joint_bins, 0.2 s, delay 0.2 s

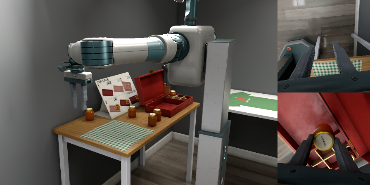R joints 55 90 -75 103 -94 71 -28, 417 -623 190, -1 1 -100, 67 -74 -1, 51. L joints 109 82 -113 126 -91 85 -48, 428 450 300, 0 0 -100, 100 -3 0, 46. Torso joints 839. Base. Camera -372 1383 700, 45 -86 -26, -89 -46 1

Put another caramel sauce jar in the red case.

127 126 129 114 132 128 116 76 128 128 128 128 128 128 128 92 128 128 128 128
